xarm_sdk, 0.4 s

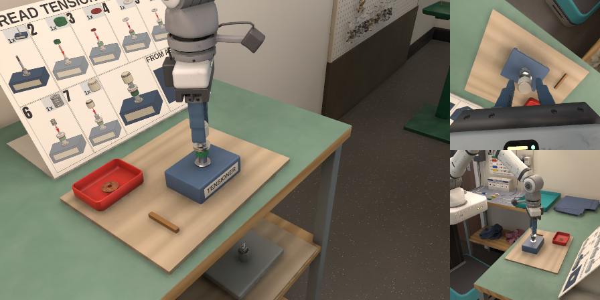R 700 0 117, 0 0 -100, -74 67 0, 40. Camera 235 309 457, 65 -50 -57, -63 -78 -4
arm.set_servo_cartesian([699.9, -0.4, 117.2, 179.9, 0.0, -132.0])
arm.set_gripper_position(311)

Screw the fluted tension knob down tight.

arm.set_servo_cartesian([699.9, 0.2, 152.1, 179.9, 0.0, -119.7])
arm.set_gripper_position(620)
